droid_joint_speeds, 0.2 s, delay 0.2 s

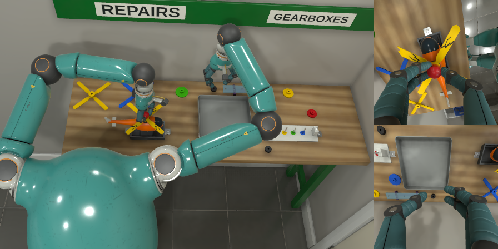R joints 150 109 -93 102 110 -110 -64, 424 -441 201, 0 0 -100, 0 100 0, 33, tips 0 -26 145, 12 25 146, -12 25 146. L joints 144 17 -75 87 -70 90 -102, 346 -174 118, 0 0 -100, -91 41 0, 16, tips 0 16 144, 12 -16 146, -12 -18 146. Torso joints 323. Base. Camera -440 -170 1342, 51 -10 -85, -9 -99 7

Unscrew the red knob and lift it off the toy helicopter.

[0.00, 0.00, 0.00, 0.00, 0.00, 0.00, 0.00, 0.73, 0.000, 0.000, 0.000, 0.000, 0.000, 0.000, 0.000, 0.000, 0.000, 0.24, 0.03, -0.29, -0.03, 0.25, -0.23, 1.97, 0.99, 0.000, 0.030, 0.020, 0.000, -0.025, 0.015, 0.000, -0.024, 0.012, 0.000, 0.000, 0.000, 0.00]
